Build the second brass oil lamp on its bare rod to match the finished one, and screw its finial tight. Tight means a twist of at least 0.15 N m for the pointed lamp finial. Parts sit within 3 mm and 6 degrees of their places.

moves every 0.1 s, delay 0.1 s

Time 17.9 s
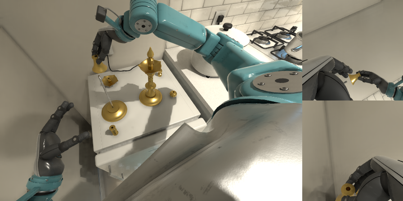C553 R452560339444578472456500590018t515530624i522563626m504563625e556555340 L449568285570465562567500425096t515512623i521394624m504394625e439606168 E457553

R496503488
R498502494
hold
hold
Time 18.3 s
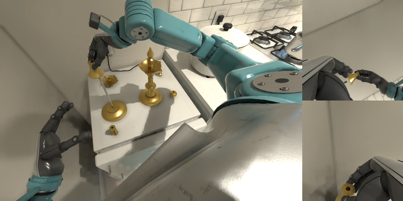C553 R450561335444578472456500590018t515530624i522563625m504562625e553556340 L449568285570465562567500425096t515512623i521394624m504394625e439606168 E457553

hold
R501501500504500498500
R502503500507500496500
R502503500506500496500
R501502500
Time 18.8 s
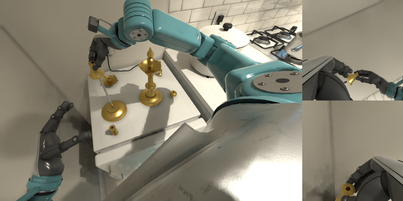C553 R450563335446581476456497590018t516530624i522563625m504562625e552556341 L449568285570465562567500425096t515512623i521394624m504394625e439606168 E457553

R500503500
R500504500
R500504500
R501503500
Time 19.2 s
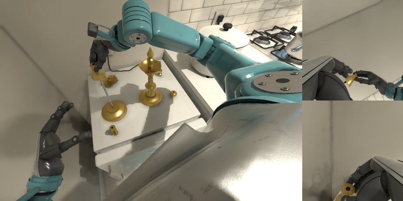C553 R450564335447582478456496590018t516530624i522563625m504562625e552556340 L449568285570465562567500425096t515512623i521394624m504394625e439606168 E457553

R501502500
hold
hold
hold
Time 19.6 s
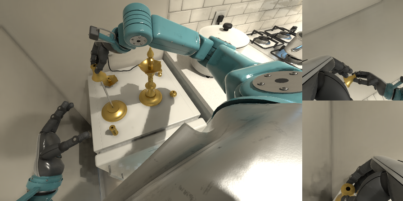C553 R450566335447582478456496590018t516530624i522563625m504562625e552557340 L449568285570465562567500425096t515512623i521394624m504394625e439606168 E457553

R500503500
R500509500
R501516500
R501521500e508506496
R500527499e508508495
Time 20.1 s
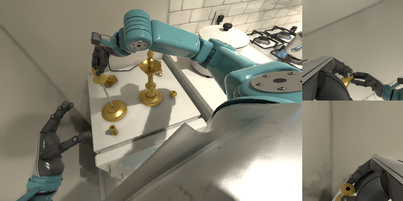C553 R450570335447582478456496590018t516530624i522563625m504562625e553559339 L449568285570465562567500425096t515512623i521394624m504394625e439606168 E457553

R500532499e508512494
R500536500e508514493
R501537500
R501537500
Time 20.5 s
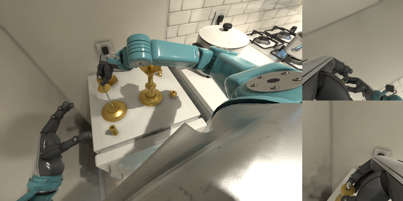C553 R450583335447582478456496590018t516530624i522563625m504562625e557564337 L449568285570465562566500425096t515512623i521394624m504394625e439606168 E457553

R501537500
R500538499
R500537499
R500534499
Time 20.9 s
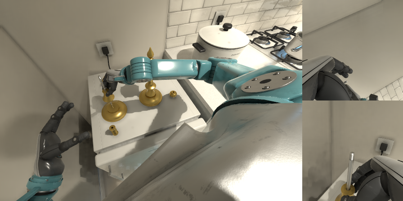C553 R450600335448582478456496590018t516530624i522563625m504562625e559570333 L449568285570465562566500425096t515512623i521394624m504394625e439606168 E457553

R501531500
R501526500e501507495
R500520499
R500513499
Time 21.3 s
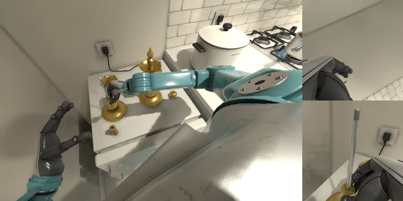C553 R451614335447582478456496590018t516530624i522563625m504562625e560576330 L449568285570465562566500425096t515512623i521394624m504394625e439606168 E457553

R501508500
hold
hold
hold
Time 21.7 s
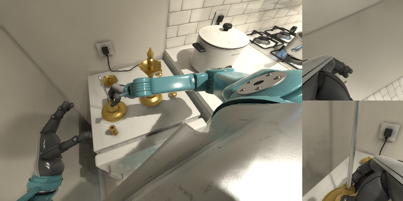C553 R451618335447582478456496590018t516530624i522563625m504562625e560577329 L449568285570465562566500425096t515512623i521394624m504394625e439606168 E457553

R500500499500499500500t502512497i499490497m500496499
Rt500501500i500500501m500499500
Rt500499500i500501500m500501500
Rt500499500i500501500m500502500
Rt500498500i500501499m500503500
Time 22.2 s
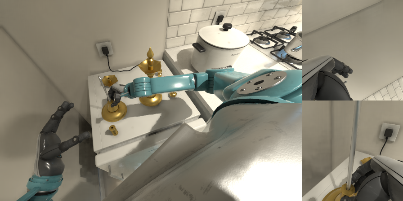C553 R450618335447582477455496589021t516528624i522566626m504563625e560577329 L449568285570465562567500425096t515512623i521394624m504394625e439606168 E457553

R501500500t500497500i500502500m500503500
R505497503t500491500i500509499m500510500
R510493506500501499500t500487500i499515499m500514500
R514486509501502498500t499484500i499517499m500517500
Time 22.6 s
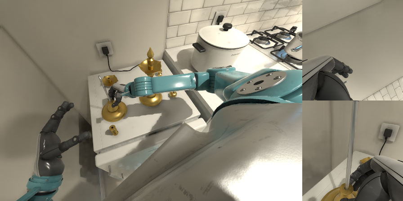C553 R452617336448582477455496589033t516523624i522571626m504570625e561576329 L449568285570465562567500425096t515512623i521394624m504394625e439606168 E457553

R515480511502502496500t499482500i500516500m500518500
R513478511503503495500t500482500i500516500m500518500
R509479510503504494500t500482500i500517500m501518500
R505486506t500484499i500515499m501517500
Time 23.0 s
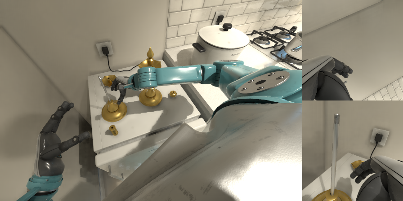C553 R458609340452586482459496591077t515501624i521593625m504593625e565571331 L449568285570465562566500425096t515512623i521394624m504394625e439606168 E457553

hold
Rt500495499i500504499
hold
hold
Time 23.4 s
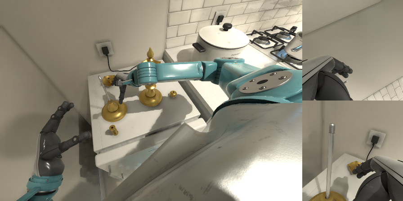C553 R459607341453587483460496591096t515488623i521605624m504606625e565569332 L449568285570465562566500425096t515512623i521394624m504394625e439606168 E457553

hold
R499501500
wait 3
Rm500499500
Ri498500500m499483499
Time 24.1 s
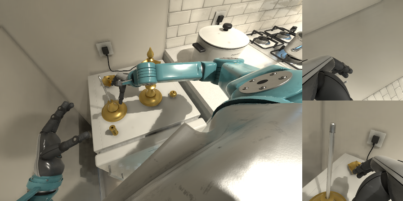C553 R458607341453587483460496591096t515488623i521606624m504606625e564569332 L449568285570465562566500425096t515512623i521394624m504394625e439606168 E457553

Ri496500500m500456487
Ri495500500m501443463
Ri496500500m502459455
Rm502481467
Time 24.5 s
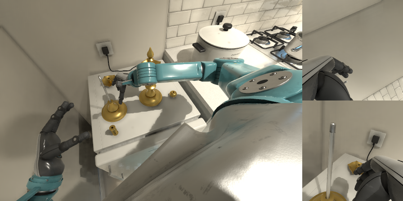C553 R458607341453587483460496591076t515488623i517605624m505553602e564569332 L449568285570465562567500425096t515512623i521394624m504394625e439606168 E457553

hold
Rm500498493
Rm500499495
R500498501500500499500t500507502i499492502
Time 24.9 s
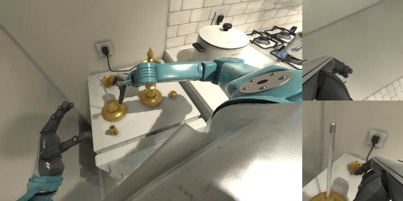C553 R458607341453587483460496591072t515488623i516606624m506544577e564569332 L449568285570465562567500425096t515512623i521394624m504394625e439606168 E457553

R502489506502502496500t500509502i499490502
R504479511503504493500t500508501i500491501
R505470516504506489500i500495500e484484512
R506466520505508486500t500503500i500496500
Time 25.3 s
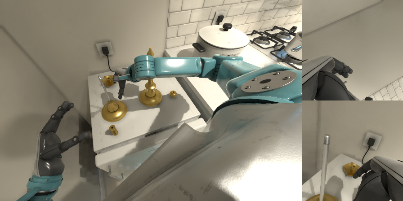C553 R460601345459591488463496593058t515497625i515595625m506543575e562567334 L449568285570465562567500425096t515512623i521394624m504394625e439606168 E457553

R508465526505510484500t500504500
R510468531504511484500t500502500i500497500
R514472538503512486500t500509501i500491501m500500498
R518478543502514488500t500499500i501500500m500500499
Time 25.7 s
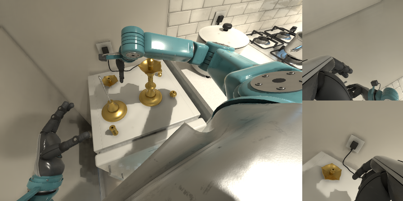C553 R465587357479598498477497597052t515500625i515591626m506543575e553560339 L449568285570465562567500425096t515512623i521394624m504394625e439606168 E457553

R523487546500514491500t500506500i500495500m500500499
R526495548500514495500t500498499i500505499m500500501e506489503
R530503548500514499500e514492501
R531509546500513502500
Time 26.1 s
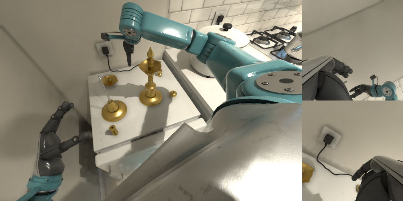C553 R475583377490599501497499600048t515504625i515589626m506543574e551554341 L449568285570465562567500425096t515512623i521394624m504394625e439606168 E457553

R531515543500512504500
R531518541501511505500
R530522538501511505500
R530525537501510506500
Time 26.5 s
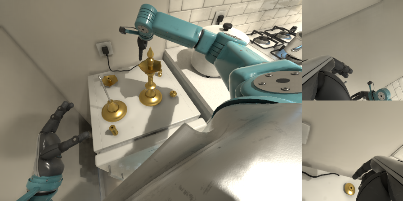C553 R489589395484599503514500599052t515501624i515592625m506543574e558554340 L449568285570465562567500425096t515512623i521394624m504394625e439606168 E457553

R529528535501509506500
R530531534502509506500
R528535532502509506500e507506496
R526538530502509505500
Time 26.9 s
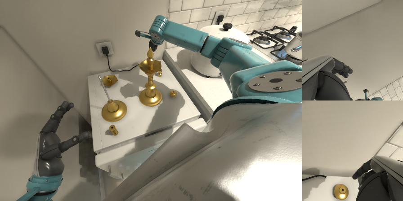C553 R501601410477597506528500596052t515501624i515592625m506543574e563556338 L449568285570465562567500425096t515512623i521394624m504394625e439606168 E457553

R523541526502508504500
R519543522502506503500
R513538515501504501500
R508529509501502500500
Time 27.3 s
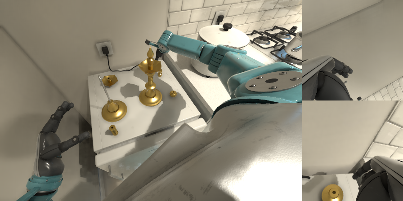C553 R511619420473596511538501593052t515501624i515592625m506543574e562561337 L449568285570465562567500425096t515512623i521394624m504394625e439606168 E457553

R503516504501501500500
R500506501
hold
hold
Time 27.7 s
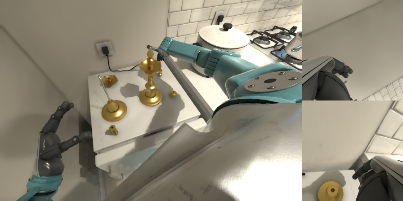C553 R512624422473595512539500592052t515501624i515592625m506543574e559564336 L449568285570465562567500425096t515512623i521394624m504394625e439606168 E457553

R493509503t500504500i500495500
R487517505t500505500i500494500
R485519506t500505500i500494500
R488516505t500505500i500494500
